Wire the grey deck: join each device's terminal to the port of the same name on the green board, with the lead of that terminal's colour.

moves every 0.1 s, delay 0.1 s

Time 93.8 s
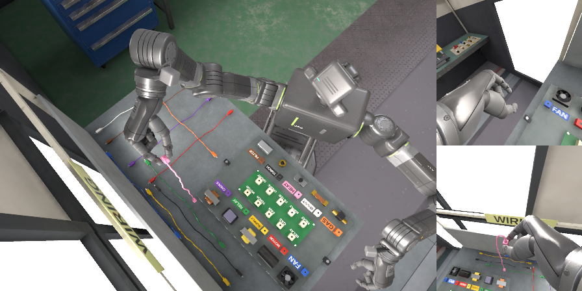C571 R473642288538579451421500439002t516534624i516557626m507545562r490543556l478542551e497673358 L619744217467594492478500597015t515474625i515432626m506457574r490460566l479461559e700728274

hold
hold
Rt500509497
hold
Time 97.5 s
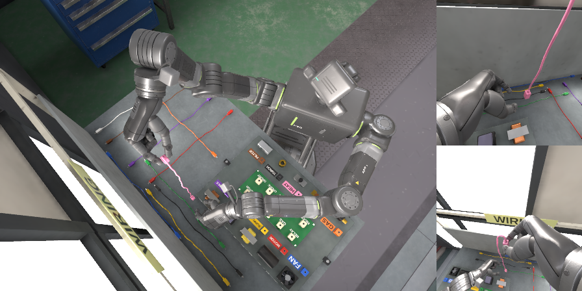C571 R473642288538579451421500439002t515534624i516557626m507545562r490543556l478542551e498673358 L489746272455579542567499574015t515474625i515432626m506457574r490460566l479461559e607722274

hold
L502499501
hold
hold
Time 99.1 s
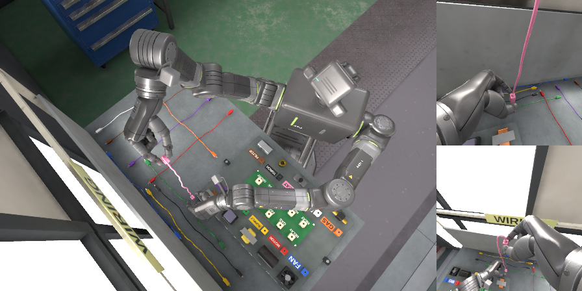C571 R473642288537579451421500439002t515534624i516557626m507545562r490543556l478542551e498672358 L480746280452576543567500574015t515474625i515432626m506457574r490460566l479461559e601719279

L502501503i500506500
Lt500495500i500506500
L502500502t500495500i500506500
Lt500495500i501506500
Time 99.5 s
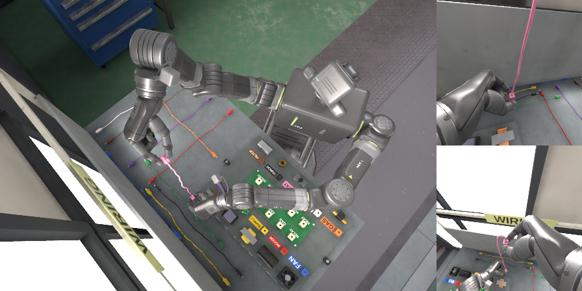C571 R473642288538579451421500439002t515534624i516557626m507545562r490543556l478542551e498672358 L480747280452576543567500574004t515467625i515439626m506457574r490460566l479461559e601720279

Lt500495500i501506500
Lt500494498i501508498r500500499
Lt501487495i502514494m500500497r500500497l500500498
Lt502481492i503519491l501500497
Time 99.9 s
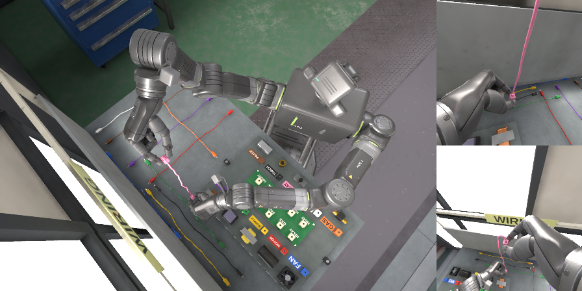C571 R473642288538579451421500439002t515534624i516557626m507545562r490543556l478542551e498672358 L480747280452576543567500574001t515466625i516442626m506457574r490460566l479461559e601720279

Rt502509498i502489496 Li503517492m500500497r500500497
Lt502480493i503518493m500500497r500500497l501499497
Lm500500497r500500497
Lm500500497r500500497l500500498
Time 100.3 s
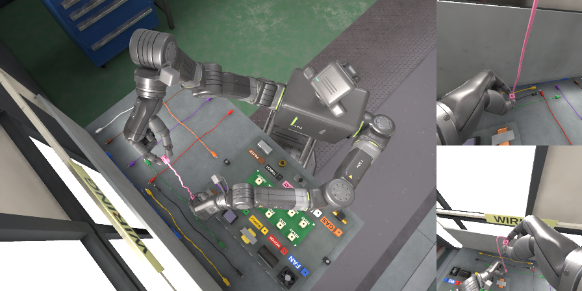C571 R473642288538579451421500439002t516533625i516556626m507545562r490543556l478542551e498672358 L480747280452576543567500574000t515465624i516442625m506456570r490460562l479460556e601720279

L503499502t503481493m500500497r500500497l500500498
hold
Lm500500497r500499497l500499498
L503499501
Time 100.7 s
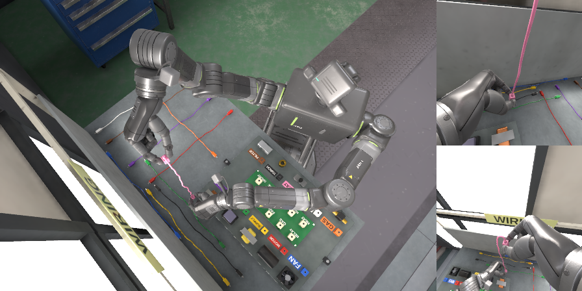C571 R473642288538579451421500439002t516533625i516556626m507545562r490543556l478542551e498672358 L481747280452576543567500574000t515464624i516442626m506456566r490460558l479460553e601719279

Lm500500497l500499498
hold
R504501501500499500500 L503497501m500499498r499499499l500499499
R507505501500498500500 L504495501500501500500
R514514501500495500500 L509493500500502500500
R523525501500492500500e467532506 L517493498500504500500r500498499
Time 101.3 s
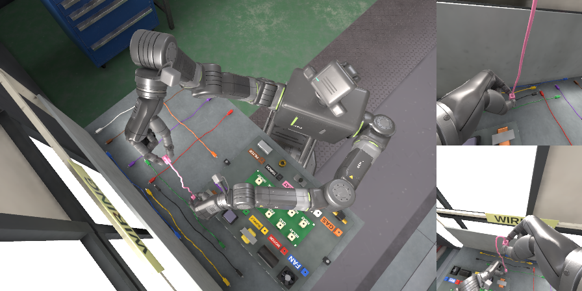C571 R474642288538579451422500438002t516533625i516556626m507545562r490543556l478542551e496674358 L481746280452576543567500574001t515464624i516442626m507455563r490459556l478459551e601719279

R531534501500489500500t500511497e464539508 L526492497500505500500
R539541501500487500500t501513496i502489496 L534493495500507500500e524494485
R544545502500485499500t501515495i502487495 L539493494500508500500e529494484
R546548502500483499500t502516495i503484494 L542494492500509500500e530502483
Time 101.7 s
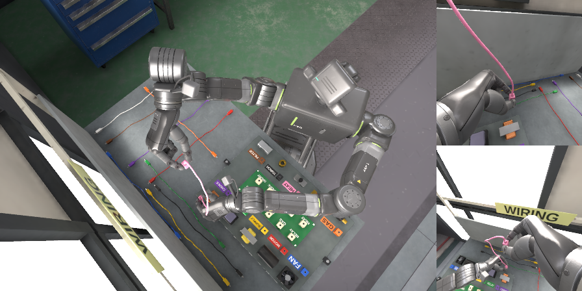C571 R485655288544579457431499428002t515534625i516557626m507545562r490543556l478542551e483688361 L490743279456577547572500569001t515464624i516442626m507455563r490457556l478458551e610718273

R546548501501483499500t502518494i503482493 L543496493500510500500e529509484
R546547500501483499500t502519493i503481492 L543497493499510500500
R547546501500483499500 L544496493499510500500
R547547502500483499500i502480492 L545498493500510500500
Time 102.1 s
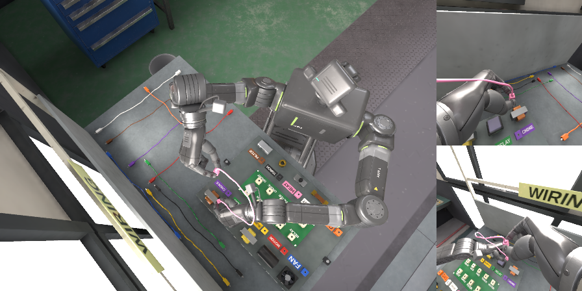C571 R504675288553579468448500414001t515534624i517557626m507545562r490543556l478542551e475703364 L507741275462577551580500560001t515464624i516442626m507455563r490457556l478458551e625718265

R546546501500483499500 L544499493500511500500
R547545500500483499500 L545499492500511499500
R547545500500483500500e495526500 L545499492500511499500
R549546500500482500500e497522498 L547499492500510500500
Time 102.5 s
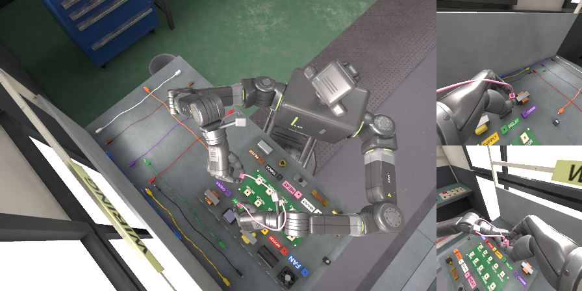C571 R522694288559578481469500405001t515535624i516557626m507545562r490543556l478542551e471715365 L525741272470577556588501547001t515464624i516442626m507455563r490457556l478458551e639724261

R549544501500483500500e499522493 L547500493500510500500
R549544501500483499500e501523488 L548500492500511499500
R549544500500483499500t502518494i503481492e503523484 L547500492500511499500
R548545500500483500500t502517494 L547503492500511500500
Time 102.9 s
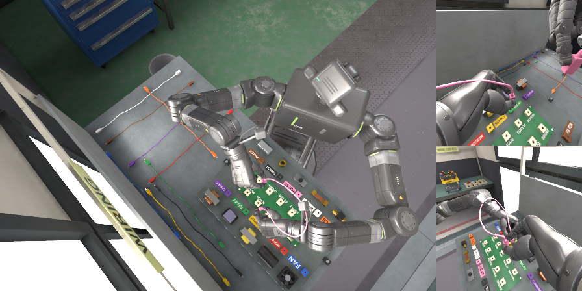C571 R542713289562578496493500400001t515535624i516557626m507545562r490543556l478542551e471723361 L544741268478578559594500534001t515464624i516442626m507455563r490457556l478458551e653729259

R548545500500483500500t503518494 L547505492500511500500
R548546501500484500500t502512496i502487495 L547509492499511499500
R547545501500484500500t502512497 L545511493499510499500
R547546501500484501500t501509498i501491497 L545515493500510500500
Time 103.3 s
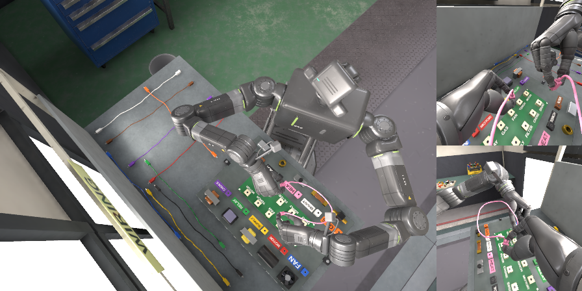C571 R561732289562578511517500401001t516534624i516557626m507545562r490543556l478542551e474732352 L563743264487578561598500520001t515464624i516442626m507455563r490457556l478458551e664734260

R547547500499485501500 L545521493500510500500e520512506
R546547500499485501500t502512496i502490496 L545529492500510499500e520513507
R543548501499486500500t502514496i502487496 L542535493499510499500e518515507
R534552501500490500500t502515495i503485495 L534544495500508500500e514520507
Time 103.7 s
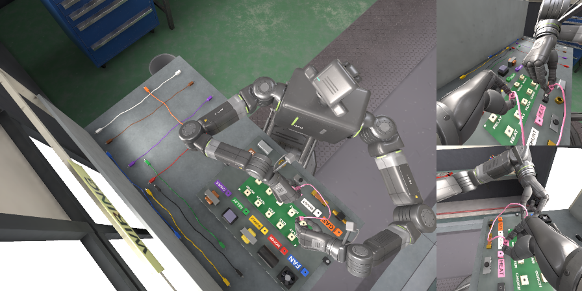C571 R580751289557579524539500408002t516534625i516557626m507545562r490543556l478542551e482743340 L581752261496579562600500506001t515464624i516442626m507455563r490457556l478458551e675739263

R524552501500493500500t502516494i503483493 L524548497500505500500
R512545501t502518494i503481492 L512544499
R504536501t502515495i502484494e501518508 L504535500
R501521501t501513496i502487495 L501521501
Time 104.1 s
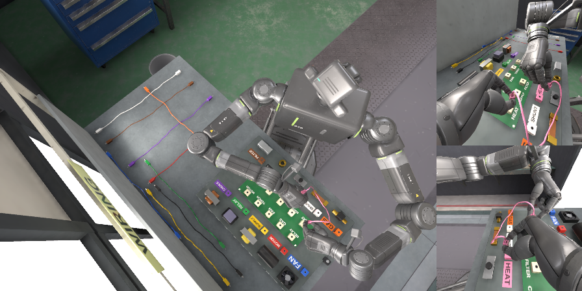C571 R590772289554579531549500413001t516534624i516556626m507545562r490543556l478542551e488755336 L592770259501578562600500498001t515464624i516442626m507455563r490457556l478458551e682747266

R501510500t501509497i501491497 L501510501
L502502501499500500500
L501500500
R501499501
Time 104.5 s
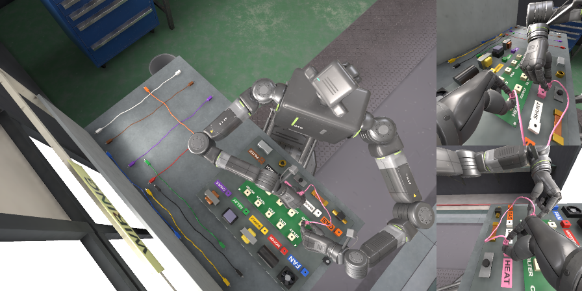C571 R590778289554579530549500413002t516534624i516557626m507545562r490543556l478542551e488758337 L592776259501579562600500498001t515464624i516442626m507455563r490457556l478458551e682750267

hold
hold
hold
R500499500
hold
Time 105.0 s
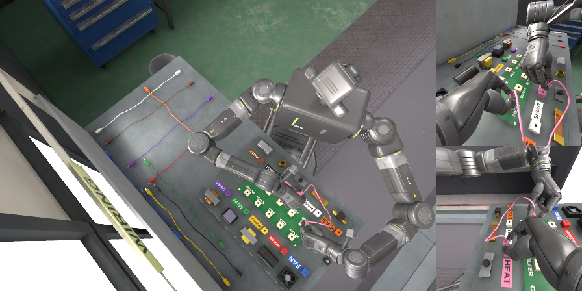C571 R590778289554579530549500413002t516534624i516557626m507545562r490543556l478542551e487758337 L592776259501579561600500498001t515464624i516442626m507455563r490457556l478458551e682750267

L500499501
R501500501
hold
L502500500
R501502501499500501500 L501502500
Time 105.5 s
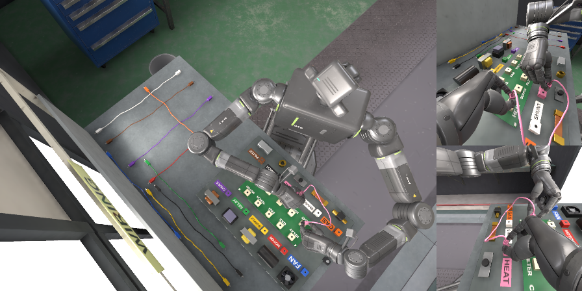C571 R589778289554579530549500413002t516534624i516557626m507545562r490543556l478542551e487758338 L591776259501579561600500498001t515464624i516442626m507455563r490457556l478458551e681750267

R501505501497500501500 L501505499500500501500
R501507501497501501500 L500507499499499501500
R501507501497502500500 L501507500499498501500
R501506502498507500500 L502505501500493500500
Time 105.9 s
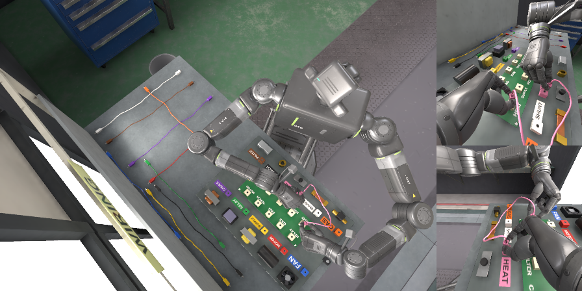C571 R589780289553580528548498413002t516534624i516557626m507545562r490543556l478542551e487758338 L591778258501579561600500499001t515464624i516442626m507455563r490457556l478458551e681751267

R500505503499513501500 L504505501500487500500
R500505503500517501500t501511497i502489496 L504504500500483500500
R500505502501518501500t500513496i502487495 L504504500500482500500
R501505502501517500500t500515496i502486495 L504504500500483500500e518496509
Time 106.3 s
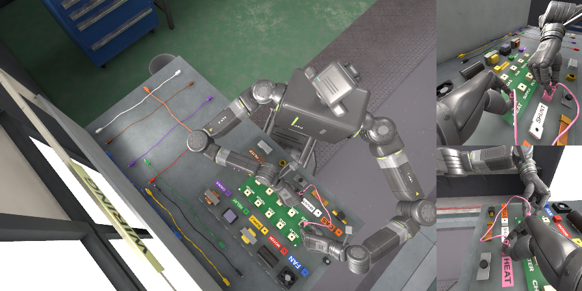C571 R589781289557581518535496406002t516534624i516557626m507545562r490543556l478542551e486761341 L591780258491579560599501514001t516464624i516442626m507455563r490457556l478458551e687751270

R502505503500516500500t500517495i503484494 L504504501500484500500
R503504503500507501500t500519494i503482493 L503503502500493500500
R502504502501495501500t500519493i503481492 L501504503500506500500
R501504499501486501500 L498504502500515500500
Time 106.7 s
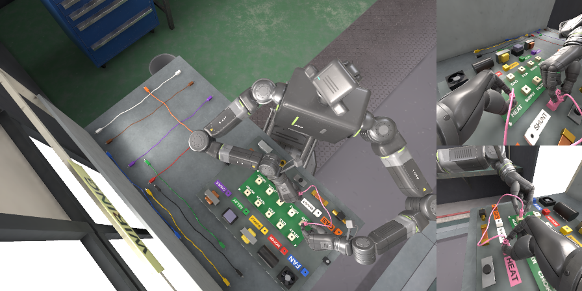C571 R589782290559580507516496401001t517535624i516557626m507545562r490543556l478542551e487765343 L592780258479579557594501533001t516464624i516442626m507455563r490457556l478458551e695750273

R499504498501483501500i504480492 L497503501500518500500
R500504498500482501500 L498503500500518500500
R502503498500483500500e499489493 L500502500500518500500
R504501498500485500500 L501502501500515499500
